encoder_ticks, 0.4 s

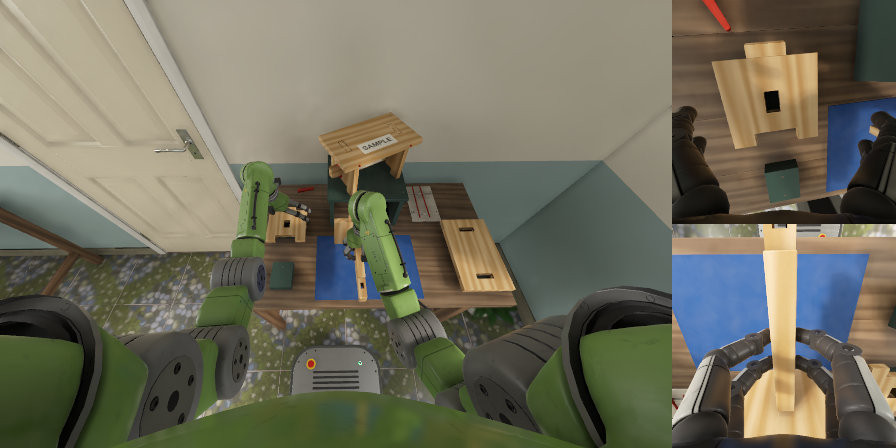R joints -17 -14 50 77 120 149 46, 446 -83 140, 0 0 -100, -2 100 0, 17, tips 18 -17 145, 18 16 145, -18 17 145, -18 -17 146. L joints 3 14 41 45 46 -114 119, 615 189 120, 11 -13 -98, -12 -99 12, 126, tips 18 96 131, 18 -96 133, -18 -96 132, -18 95 133. Torso joints 779. Base. Camera 105 -1 833, 55 -1 -83, -1 -100 0
1851,1884,2620,2924,3408,3738,2567,17,18,-17,145,18,16,145,-18,17,145,-18,-17,146,2080,2203,2514,2560,2568,748,3404,126,18,96,131,18,-96,133,-18,-96,132,-18,95,133,779,0,0,2048

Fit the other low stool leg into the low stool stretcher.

1848,1877,2622,2934,3402,3740,2578,2,18,7,132,18,-20,124,-18,-20,124,-18,20,124,2051,2348,2435,2430,2481,743,3499,126,18,96,130,18,-96,133,-18,-96,133,-18,96,132,779,0,0,2048
